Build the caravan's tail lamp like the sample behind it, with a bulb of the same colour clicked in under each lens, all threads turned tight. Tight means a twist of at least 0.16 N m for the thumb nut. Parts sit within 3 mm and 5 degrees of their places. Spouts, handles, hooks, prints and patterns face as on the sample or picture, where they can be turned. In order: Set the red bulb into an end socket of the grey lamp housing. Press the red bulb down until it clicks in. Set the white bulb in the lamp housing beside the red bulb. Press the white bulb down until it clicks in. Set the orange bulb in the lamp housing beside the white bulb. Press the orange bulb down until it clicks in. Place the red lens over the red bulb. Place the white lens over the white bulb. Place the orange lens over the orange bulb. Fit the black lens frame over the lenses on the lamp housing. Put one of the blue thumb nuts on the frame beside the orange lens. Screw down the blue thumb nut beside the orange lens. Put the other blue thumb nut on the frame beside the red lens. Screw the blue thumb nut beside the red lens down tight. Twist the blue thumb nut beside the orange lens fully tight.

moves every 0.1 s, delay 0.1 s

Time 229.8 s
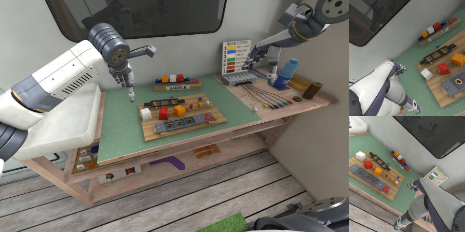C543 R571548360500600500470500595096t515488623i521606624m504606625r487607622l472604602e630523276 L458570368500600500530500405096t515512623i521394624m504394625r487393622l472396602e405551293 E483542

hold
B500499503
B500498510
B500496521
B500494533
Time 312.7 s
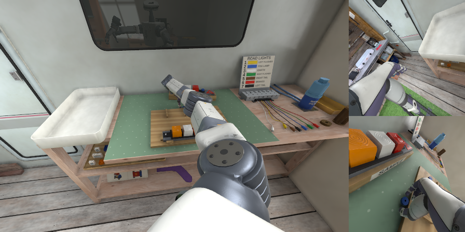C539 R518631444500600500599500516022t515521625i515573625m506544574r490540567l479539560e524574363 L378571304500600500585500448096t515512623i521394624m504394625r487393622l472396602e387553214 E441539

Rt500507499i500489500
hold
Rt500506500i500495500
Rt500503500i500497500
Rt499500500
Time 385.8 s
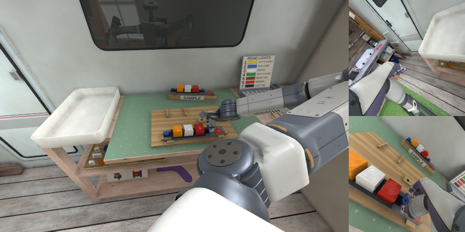C539 R548622381500600501487499599013t516528624i515566625m507545570r490541562l479541556e601525310 L378571304500600500585500448096t515512623i521394624m504394625r487393622l472396602e387553214 E441539

Rt485504500i513496500
Rt485508500i513493500
Rt492508499i508492499
Rt501509499i501492499
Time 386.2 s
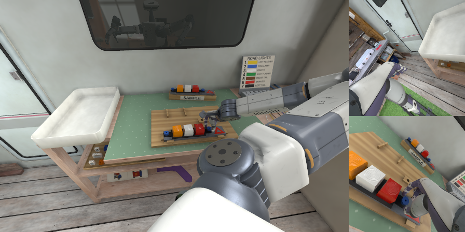C539 R548622381500600501487499599013t504528625i526566626m507545570r490541562l479541556e601525310 L378571304500600500585500448096t515512623i521394624m504394625r487393622l472396602e387553214 E441539

Rt507510499i495490498
Rt508510499i494490498
Rt508506500i495494498
Rt509505499
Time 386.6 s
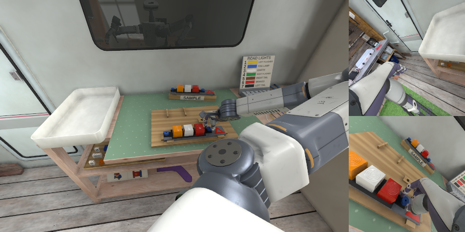C539 R548622381500600501487499599000t501536624i528558625m507545570r490541562l479541556e601525310 L378571304500600500585500448096t515512623i521394624m504394625r487393622l472396602e387553214 E441539

Rt510505499i495495497
Rt510506498i494494497
Rt511507498i494494497
Rt511508497i494493497
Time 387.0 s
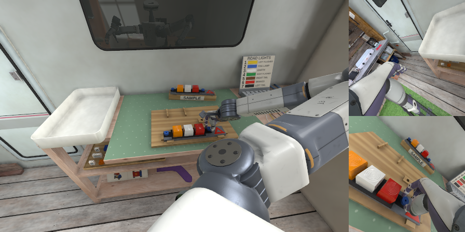C539 R548622381500600501487499599005t505533624i524561625m507545570r490541562l479541556e601525310 L378571304500600500585500448096t515512623i521394624m504394625r487393622l472396602e387553214 E441539

Rt511509497i495492497
Ri496491497
Rt507510497
Rt503499499i499502500
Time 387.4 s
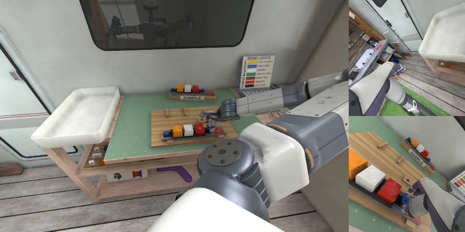C539 R548622381500600501487499599009t513530624i517564625m507545570r490541562l479541556e601525310 L378571304500600500585500448096t515512623i521394624m504394625r487393622l472396602e387553214 E441539

Rt501496499i499505500
Rt500496500i500504500
Rt494498500i505502500
Rt487502500i511498500
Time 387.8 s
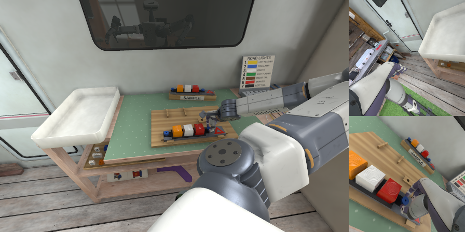C539 R548622381500600501487499599014t516527624i515568625m507545570r490541562l479541556e601525310 L378571304500600500585500448096t515512623i521394624m504394625r487393622l472396602e387553214 E441539

Rt484506500i514494500
Rt489508500i511493500
Rt497509500i503492499
Rt505510499i497491498
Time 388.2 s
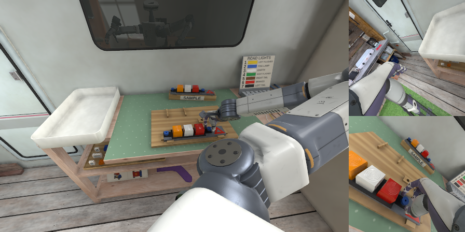C539 R548622381500600501487499599008t500531624i530563625m507545570r490541562l479541556e601525310 L378571304500600500585500448096t515512623i521394624m504394625r487393622l472396602e387553214 E441539

Rt508510499i494490498
Rt509506500i495493499
Ri495493498
Rt509506499i495494497
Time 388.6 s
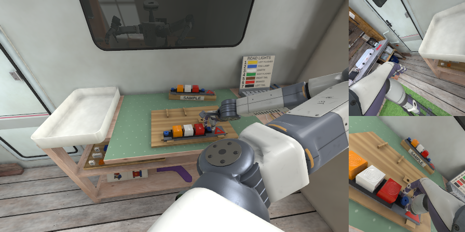C539 R548622381500600501487499599001t502535624i528559626m507545570r490541562l479541556e601525310 L378571304500600500585500448096t515512623i521394624m504394625r487393622l472396602e387553214 E441539

Rt510506498i495494497
Rt511506498i494494497
Rt512507497i494493497
Rt511508497i494492497
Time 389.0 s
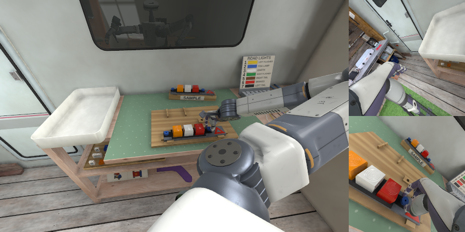C539 R548622381500600501487499599006t505532624i523562626m507545570r490541562l479541556e601525310 L378571304500600500585500448096t515512623i521394624m504394625r487393622l472396602e387553214 E441539

Rt510510497i496491497
hold
Rt503500500i498501500
Rt502497500i499504500
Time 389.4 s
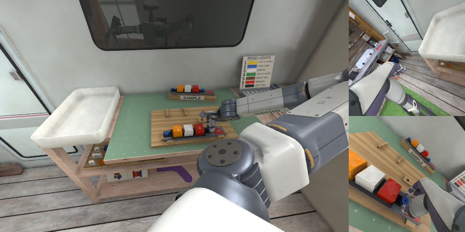C539 R548622381500600501487499599009t515530624i516564625m507545570r490541562l479541556e601525310 L378571304500600500585500448096t515512623i521394624m504394625r487393622l472396602e387553214 E441539

Rt501496500i499504500
Rt497497500i502503500
Rt490500500i509500500
Rt485505500i514495500
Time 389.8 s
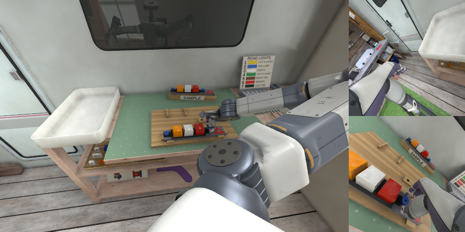C539 R548622381500600501487499599015t515526624i515568625m507545570r490541562l479541556e601525310 L378571304500600500585500448096t515512623i521394624m504394625r487393622l472396602e387553214 E441539

Rt486507500i513493500
Rt494508499i506492499
Rt502509499i498491498
Rt508511499i495490498
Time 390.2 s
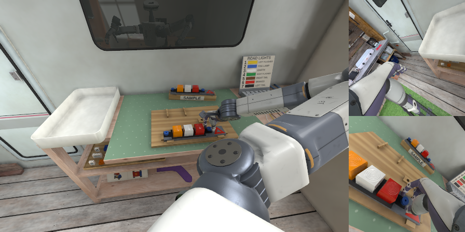C539 R548622381500600501487499599006t499532625i531562625m507545570r490541562l479541556e601525310 L378571304500600500585500448096t515512623i521394624m504394625r487393622l472396602e387553214 E441539

Rt509507500i495493499
Ri496494498
Rt508506499i495494498
Rt510506498i495494497
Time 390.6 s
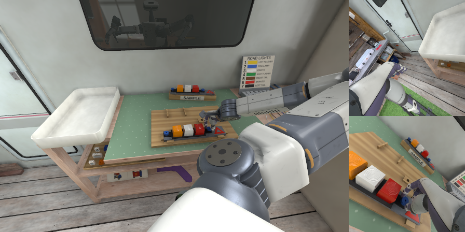C539 R548622381500600501487499599001t502535625i527559626m507545570r490541562l479541556e601525310 L378571304500600500585500448096t515512623i521394624m504394625r487393622l472396602e387553214 E441539

Rt511506498i494494497
Rt511506498i494494497
Rt511508497i494493497
Rt511509497i495492497
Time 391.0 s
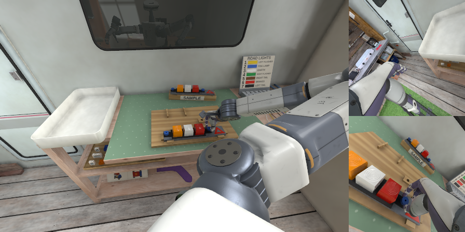C539 R548622381500600501487499599006t506532624i523562625m507545570r490541562l479541556e601525310 L378571304500600500585500448096t515512623i521394624m504394625r487393622l472396602e387553214 E441539

hold
Rt505500500i497500500
Rt503498500i498502500
Rt503496500i499504500
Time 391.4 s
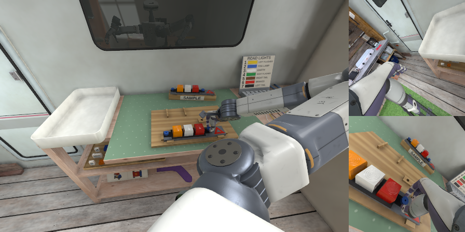C539 R548622381500600501487499599011t514529624i516565625m507545570r490541562l479541556e601525310 L378571304500600500585500448096t515512623i521394624m504394625r487393622l472396602e387553214 E441539

Rt500497499i501503499
Rt493499500i507501500
Rt486503500i512497500
Rt485507500i514494500
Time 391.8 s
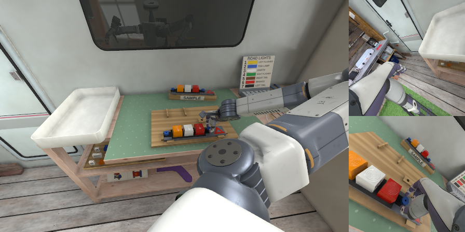C539 R548622381500600501487499599016t514526624i517568625m507545570r490541562l479541556e601525310 L378571304500600500585500448096t515512623i521394624m504394625r487393622l472396602e387553214 E441539

Rt491508500i509493500
Rt499509499i502492499
Rt506510499i496490498
Rt508510499i494490498
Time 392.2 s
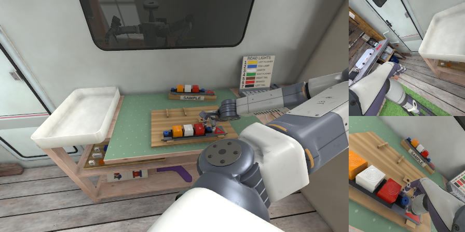C539 R548622381500600501487499599004t500534624i531561625m507545570r490541562l479541556e601525310 L378571304500600500585500448096t515512623i521394624m504394625r487393622l472396602e387553214 E441539

Rt508506500i495494499
Rt508505499i495494498
Rt509505499i495494497
Rt510506498i495494497
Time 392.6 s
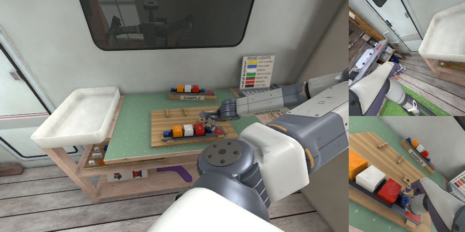C539 R548622381500600501487499599002t503535624i527559626m507545570r490541562l479541556e601525310 L378571304500600500585500448096t515512623i521394624m504394625r487393622l472396602e387553214 E441539

Rt510507498i494494497
Rt511508497i494493497
Rt510509497i494492497
Rt509510497
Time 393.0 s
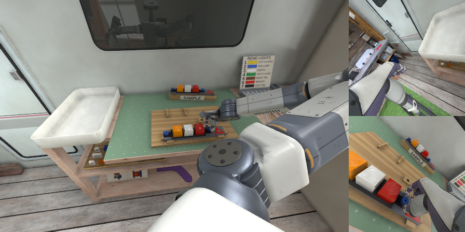C539 R548622381500600501487499599007t509531624i521563626m507545570r490541562l479541556e601525310 L378571304500600500585500448096t515512623i521394624m504394625r487393622l472396602e387553214 E441539

Rt508510497i498491497
Rt503499500i498502500
Rt502496500i498505500
hold
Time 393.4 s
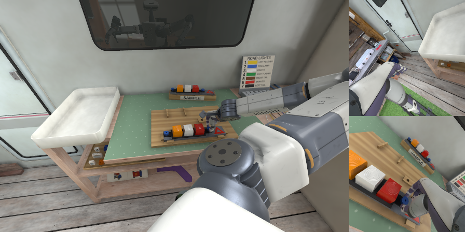C539 R548622381500600501487499599010t515530624i516564625m507545570r490541562l479541556e601525310 L378571304500600500585500448096t515512623i521394624m504394625r487393622l472396602e387553214 E441539

Rt496498500i504502500
Rt488501500i510499500
Rt484505500i514495500
Rt487507500i512493500
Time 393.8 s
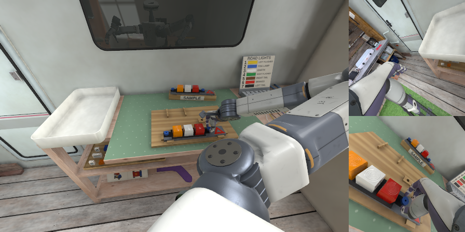C539 R548622381500600501487499599015t511526625i520568625m507545570r490541562l479541556e601525310 L378571304500600500585500448096t515512623i521394624m504394625r487393622l472396602e387553214 E441539

Rt496508499i505492499
Rt504510499i498491498
Rt508511499i494490498
Rt509507499
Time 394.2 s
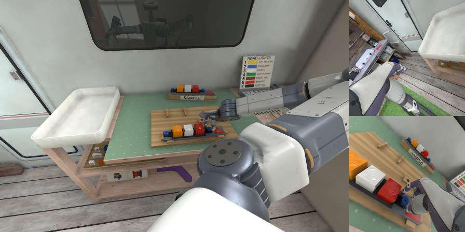C539 R548622381500600501487499599003t500534624i530560625m507545570r490541562l479541556e601525310 L378571304500600500585500448096t515512623i521394624m504394625r487393622l472396602e387553214 E441539

Rt509506499
Rt509506499i495494497
Rt509506499i494494497
Rt511506498i494494497
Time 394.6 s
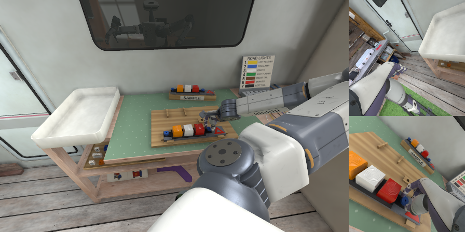C539 R548622381500600501487499599002t503535624i528559626m507545570r490541562l479541556e601525310 L378571304500600500585500448096t515512623i521394624m504394625r487393622l472396602e387553214 E441539

Rt512507497i494493497
Rt512508497i494492497
Rt510509497i495491497
hold
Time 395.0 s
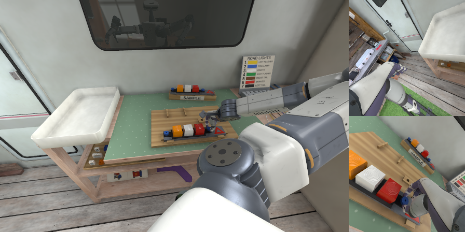C539 R548622381500600501487499599008t510531624i521563626m507545570r490541562l479541556e601525310 L378571304500600500585500448096t515512623i521394624m504394625r487393622l472396602e387553214 E441539

Rt503500500i498500500
Rt502497500i499503500
Rt501496500i499505500
Rt498497500i501503500
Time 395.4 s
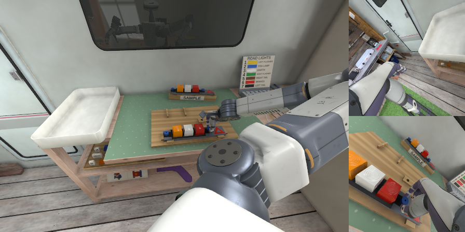C539 R548622381500600501487499599012t515528624i515566626m507545570r490541562l479541556e601525310 L378571304500600500585500448096t515512623i521394624m504394625r487393622l472396602e387553214 E441539

Rt491500500i508501500
Rt486504500i513496500
Rt486507500i514493500
Rt492508499i508492499
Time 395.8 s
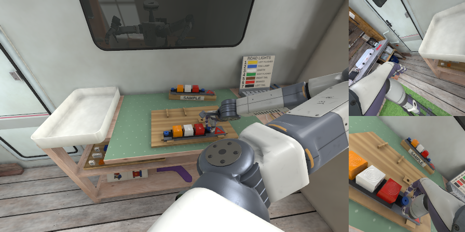C539 R548622381500600501487499599014t507527625i523567626m507545570r490541562l479541556e601525310 L378571304500600500585500448096t515512623i521394624m504394625r487393622l472396602e387553214 E441539

Rt500509499i500492498
Rt507510499i495490498
Rt508510499i494491498
Rt508506500i495494499
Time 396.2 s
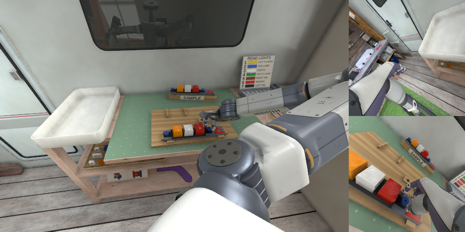C539 R548622381500600501487499599001t501536624i529558625m507545570r490541562l479541556e601525310 L378571304500600500585500448096t515512623i521394624m504394625r487393622l472396602e387553214 E441539

R500501500t509506499
Ri495494498
Rt510506498i494494497
Rt511506498i494494497
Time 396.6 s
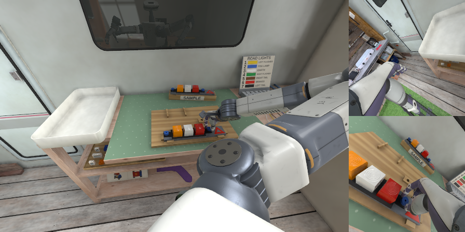C539 R548622381500600501487499599003t503534624i526560626m507545570r490541562l479541556e601525310 L378571304500600500585500448096t515512623i521394624m504394625r487393622l472396602e387553214 E441539

Rt512507498i494493497
Rt512509497i495492497
Ri496491497
Rt508511497
